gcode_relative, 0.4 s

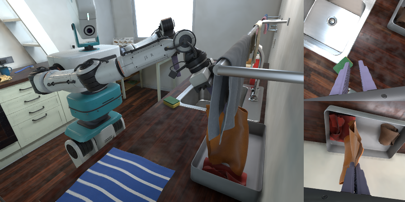R 739 -27 1154, 54 16 -83, -11 99 11, 3. L 404 297 1141, 17 13 -98, 61 -79 0, 25. Base. Camera 823 -566 1444, -52 73 -44, 83 55 -6

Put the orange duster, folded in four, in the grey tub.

T1 G91 G1 X-0.1 Y23.6 Z-13.0 A1.0 B0.4 C0.5 S0.0
